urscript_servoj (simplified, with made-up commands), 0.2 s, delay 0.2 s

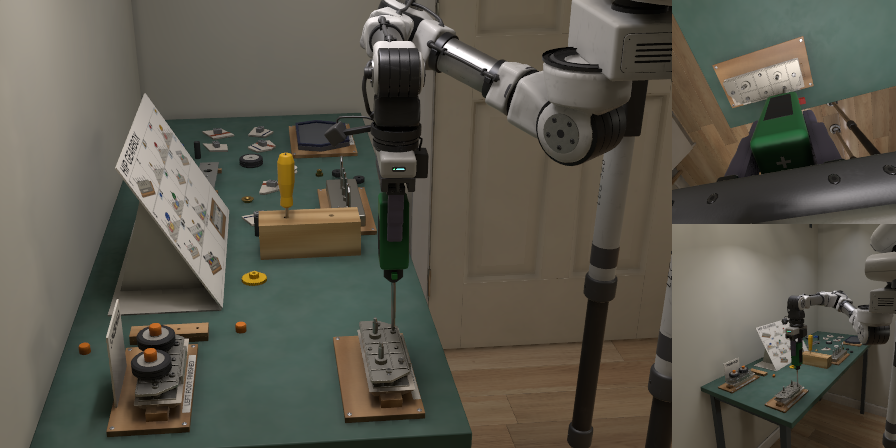R joints 50 105 -73 135 111 -91 -90, 543 117 228, 2 1 -100, -5 -100 -1, 42. Torso joints 649. Base. Camera 713 1332 781, -7 -91 -41, -100 8 -1
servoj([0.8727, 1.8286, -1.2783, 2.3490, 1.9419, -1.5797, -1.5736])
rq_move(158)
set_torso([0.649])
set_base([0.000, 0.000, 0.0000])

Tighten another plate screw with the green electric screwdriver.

servoj([0.8666, 1.8308, -1.2920, 2.3502, 1.9345, -1.5775, -1.5611])
rq_move(181)
